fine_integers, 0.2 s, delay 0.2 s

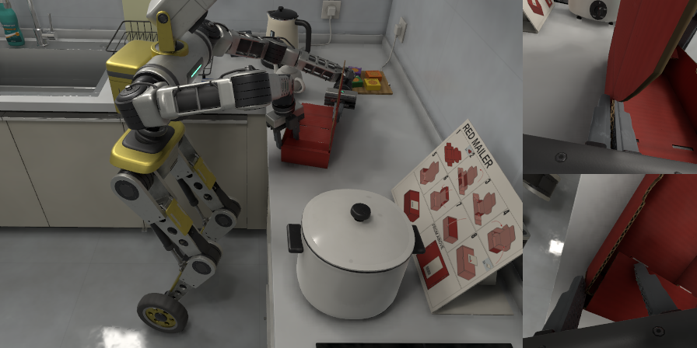R 373 76 72, 12 12 -99, 66 73 17, 56. L 503 282 54, 0 -96 -27, -100 0 0, 2. Base. Camera 573 -1060 896, -18 74 -64, 97 26 2
37318,7631,7216,10958,28608,2401,5570,50283,28233,5375,14081,-14092,10725,247,0,0,0

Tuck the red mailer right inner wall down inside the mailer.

37778,8133,6795,11106,28767,1822,5407,49972,27883,4658,13935,-14081,10489,0,10,11,4
